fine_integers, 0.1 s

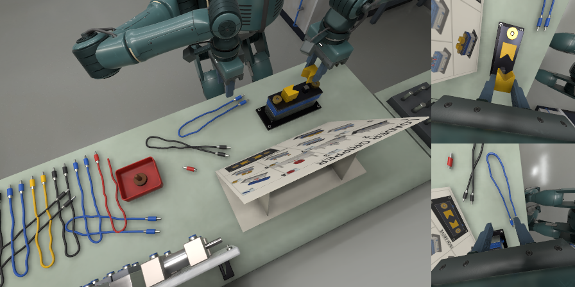R 325 -210 163, 1 0 -100, -100 -1 -1, 45. L 394 28 174, 0 0 -100, -100 0 0, 31. Base. Camera 693 -379 667, -39 13 -91, 40 92 -4
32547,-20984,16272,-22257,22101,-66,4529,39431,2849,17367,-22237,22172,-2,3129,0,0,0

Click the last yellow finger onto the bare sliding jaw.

32552,-20980,16273,-22253,22100,-65,4529,39488,2930,16567,-22233,22172,-2,0,-2,-10,0
